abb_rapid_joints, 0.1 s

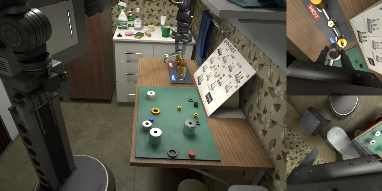R joints 142 38 -124 143 -59 25 -170, 350 -259 1210, 0 0 -100, 0 100 0, 110. L joints 110 74 -119 84 -81 7 -10, 432 623 1060, 0 0 -100, 95 -32 0, 39. Torso joints 861. Base. Camera 740 -531 1561, -34 74 -58, 90 44 4
T_ROB_R: MoveAbsJ [142.4,38.4,-124.4,143.4,-59.3,24.8,-170.5], vmax, fine, tool0;
T_ROB_R: g_MoveTo 110.0;
T_ROB_L: MoveAbsJ [110.5,73.7,-119.4,83.9,-81.0,6.6,-9.5], vmax, fine, tool0;
T_ROB_L: g_MoveTo 39.3;
Set_torso [861.1];
Set_base [0.0,0.0,0.0];

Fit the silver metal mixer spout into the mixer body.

T_ROB_R: MoveAbsJ [142.4,38.4,-124.4,143.5,-59.3,24.8,-170.5], vmax, fine, tool0;
T_ROB_L: MoveAbsJ [111.5,73.1,-120.5,77.8,-81.7,8.0,-29.1], vmax, fine, tool0;
T_ROB_L: g_MoveTo 30.0;
